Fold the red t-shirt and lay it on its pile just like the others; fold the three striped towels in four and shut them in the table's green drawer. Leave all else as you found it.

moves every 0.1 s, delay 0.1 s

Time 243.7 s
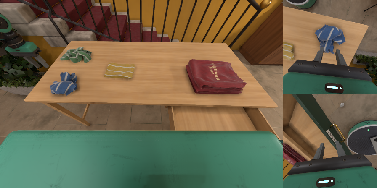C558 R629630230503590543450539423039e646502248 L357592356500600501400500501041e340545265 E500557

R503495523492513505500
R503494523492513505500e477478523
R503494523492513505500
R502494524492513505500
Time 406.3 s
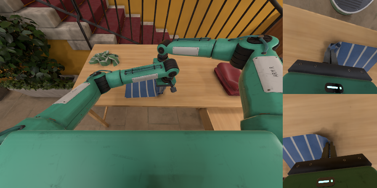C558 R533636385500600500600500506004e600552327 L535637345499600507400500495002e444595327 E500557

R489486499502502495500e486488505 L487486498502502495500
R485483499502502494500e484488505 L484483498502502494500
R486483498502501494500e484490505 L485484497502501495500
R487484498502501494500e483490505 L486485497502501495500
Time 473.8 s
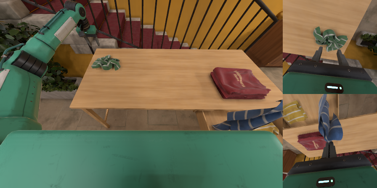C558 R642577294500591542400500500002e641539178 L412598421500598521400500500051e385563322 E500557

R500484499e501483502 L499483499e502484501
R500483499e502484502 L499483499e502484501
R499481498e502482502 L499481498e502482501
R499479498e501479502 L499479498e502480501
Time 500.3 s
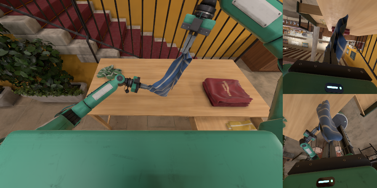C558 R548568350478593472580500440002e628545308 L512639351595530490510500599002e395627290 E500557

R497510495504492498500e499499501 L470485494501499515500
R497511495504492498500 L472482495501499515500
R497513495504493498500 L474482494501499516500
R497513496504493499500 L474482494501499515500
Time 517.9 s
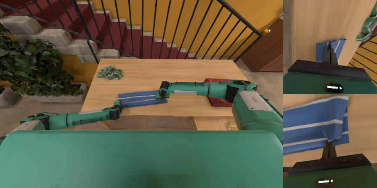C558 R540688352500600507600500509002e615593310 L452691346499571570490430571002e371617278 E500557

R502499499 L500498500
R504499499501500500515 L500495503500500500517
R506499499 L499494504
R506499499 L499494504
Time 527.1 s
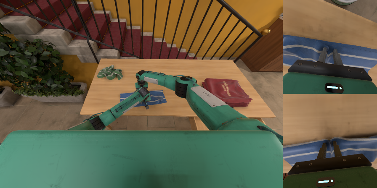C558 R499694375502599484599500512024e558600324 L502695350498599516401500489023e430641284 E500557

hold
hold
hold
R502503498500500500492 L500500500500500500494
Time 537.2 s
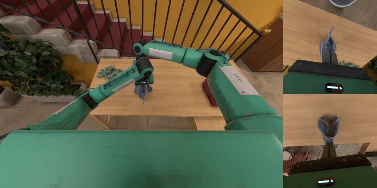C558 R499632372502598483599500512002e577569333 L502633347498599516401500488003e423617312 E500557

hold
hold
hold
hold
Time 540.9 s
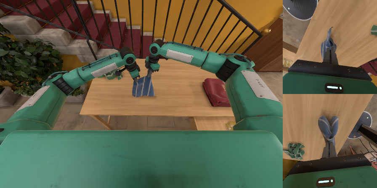C558 R512630372484598493538500408002e600572325 L489631363515599506462500593003e398592320 E500557

R503499496500515499500 L497499509500515500500
R503499495500515499500e503498499 L498499509501515500500
R502499495500515500500e505498498 L499499509501515500500
R502498495500515500500 L498498509500515500500
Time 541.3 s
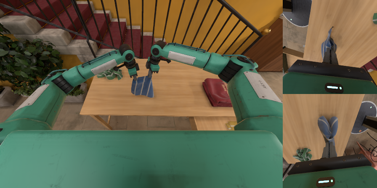C558 R513630371483598497519500402002e602571324 L488631366517599503481500598003e398590321 E500557

R502498495500514500500 L499498508500514500500
R501498497500509499500 L499498505501509500500
hold
hold
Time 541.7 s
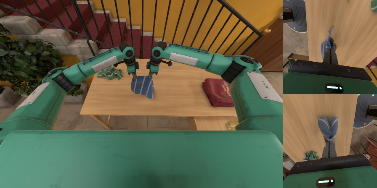C558 R513630370483598500501500400002e604571323 L488630370517599500500500600003e399589322 E500557

L499500499500500500500
hold
hold
hold
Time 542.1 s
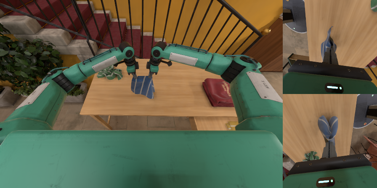C558 R513630370483599500500500400002e604571324 L488631370517599500500500600003e399589322 E500557

hold
hold
hold
hold
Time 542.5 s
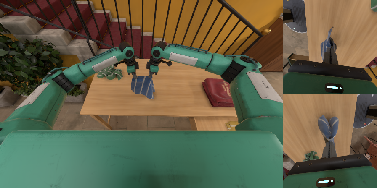C558 R513630370483599500500500400002e604571324 L488631370517599500500500600003e399589322 E500557

hold
hold
hold
hold
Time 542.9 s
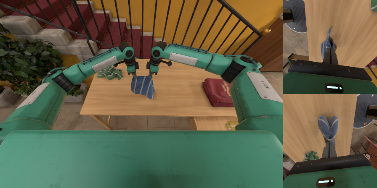C558 R513630370483599500500500400002e604571324 L487631370517599500500500600003e399589322 E500557

hold
hold
hold
R499496496500500497500 L499499496500500495500
R498492494500500494500 L498500493500500490500
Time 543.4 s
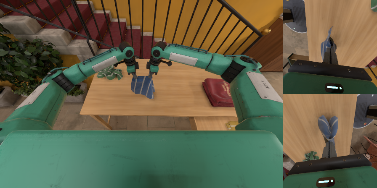C558 R513629369484599500500500400002e603571324 L487631370520598500500500600003e398589321 E500557

R497490493501500493500 L497501492500500488500e483509488
R496490493501500493500 L498501493500500488500
R497490493500500493500 L499500493500501488500
R498490493499500493500 L500501493500501488500
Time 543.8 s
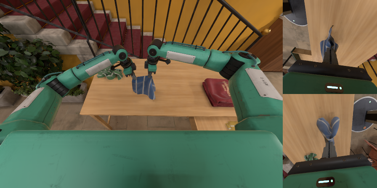C558 R512626367494600501501501400002e601568326 L487631367535594500500500600003e392592317 E500557

R498491493500500493500 L499501493500500489500
R498490494500501493500 L499500494500500489500
R498491496500500493500 L501501495500500488500
R499493498500500493500 L504503497500500488500
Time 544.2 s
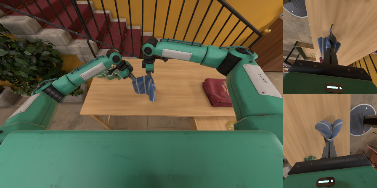C558 R511622365505600500500500400002e595563329 L487632365552585500500500600003e385599309 E500557

R501494499500500493500 L506503499500500489500
R501493499500500493500 L506502500500500489500
R501493499500500493500 L506502499500500488500
R500493498500500493500 L505502498500500488500
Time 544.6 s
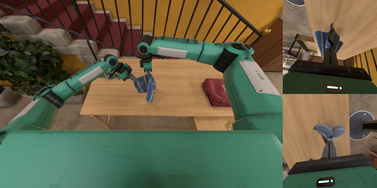C558 R511619365516599500500500400002e589560331 L489633365566575500500501600003e384605304 E500557

R500493498500500493500 L505502499501500489500
R501493498500500494500 L505502499501500490500
R501495499500500496500 L504501499500500493500
hold
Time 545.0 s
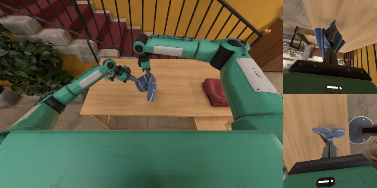C558 R511617365524597500501500400002e586558332 L491634365576565501499500600003e384609300 E500557

hold
hold
hold
hold
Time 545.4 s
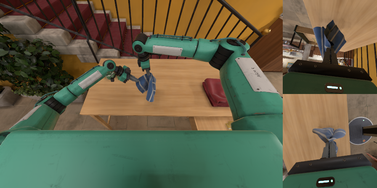C558 R511617365525597500501500400002e585557332 L491635365577564500499500600003e383610299 E500557

hold
hold
hold
hold
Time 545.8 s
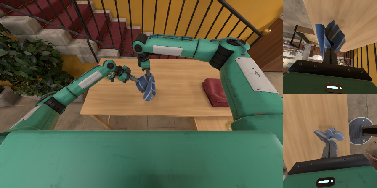C558 R511617365525597500501500400002e585557332 L491635365577564500499500600003e384610299 E500557

hold
hold
hold
hold
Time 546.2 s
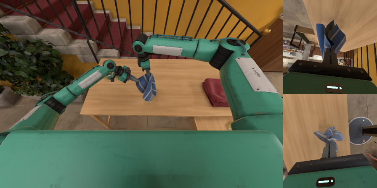C558 R511617365525597500501500400002e585557332 L491635365577564500499500600003e384610300 E500557

hold
hold
hold
hold
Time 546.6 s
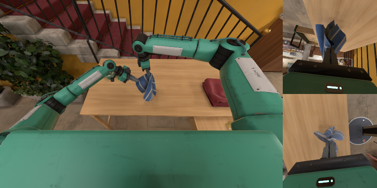C558 R511617365525597500501500400002e585557332 L491635365577564500499500600003e384610300 E500557

hold
hold
hold
hold
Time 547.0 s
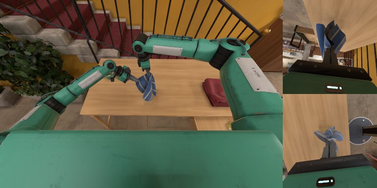C558 R511617365525597500501500400002e585557332 L491635365577564500499500600003e384610300 E500557

hold
R501500499500500506500e508501498 L499493498500501507500
R501501499500500512500 L497486498500501514500
R502500498500501514500 L497482498500501517500
R502501498500501514500 L497482498500501518500
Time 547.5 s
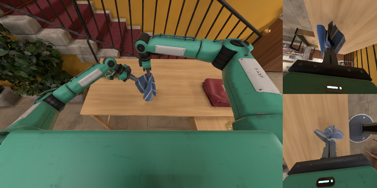C558 R511617365516599500501500400002e590558331 L490632365570571500500500600003e384606303 E500557

R501501499500500514500 L496482499500500517500
R500501499500500514500 L495481499500500517500
R500500498500500514500 L494481498500500517500
R501500499501500514500 L495481498500500517500
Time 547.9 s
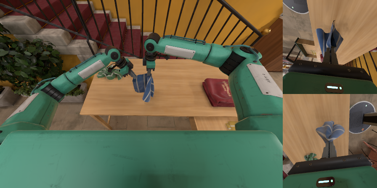C558 R511618365495600500500500400002e599563327 L488624365549587500500500600003e387595312 E500557

R501500499500500514500 L495481499500500516500
R500499499500500514500 L496481499500501516500e515473519
R500499498500500514500 L499481499500501513500
R500498499500500515500 L504480499500500510500
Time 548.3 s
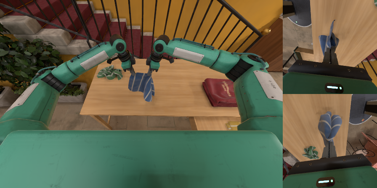C558 R511618365474597500501500400002e608569322 L486616365527596500500500600003e392584321 E500557

R500497499500501515500 L506481499500500509500
R500497499500501515500e516511487 L506481499500501508500
R499497499500500515500 L506480498500501508500
R499496499500500515500 L506480498500500508500e516477511
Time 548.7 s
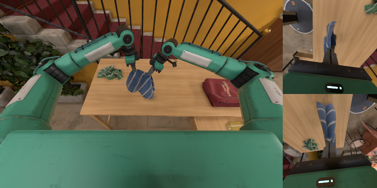C558 R510617365451587500500500400002e617576314 L488607365511599500500500600003e401574328 E500557

R500498498500500514500 L506480499500500508500e515469511
R501497499500500514538 L505481499500500507500e512466509
R503496499500501510500 L502487498500500504500e507478505
R505496499500501506500
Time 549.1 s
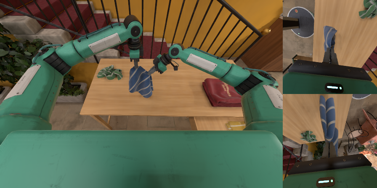C558 R510616365435576500501500400006e621581310 L491601365501600500500500600003e406564331 E500557

R502496499
hold
hold
R501499498500500501500 L499499499501499500500
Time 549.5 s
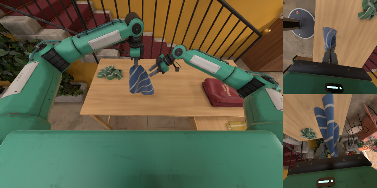C558 R512615365431572500500500400040e623582308 L491599365500600499500501600003e406562331 E500557

R513498498500500504500 L498495499502495500500
R525496498500500507503 L497491498503491500500e498492500
R531495499501500508500 L497489498503490500500e495489499
R531495499500500508500 L496490498503489499500e495490499
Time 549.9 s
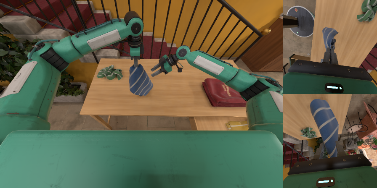C558 R518614365427568500500500400043e628584303 L490597365500600502493498600003e405560331 E500557

R530495499500500508500 L495490499503488499500e496495499
R528496499500500508500 L495490500503488499500
R518499499500500506500 L496493499502487499500
R507503499500500504503 L498496498501486498500
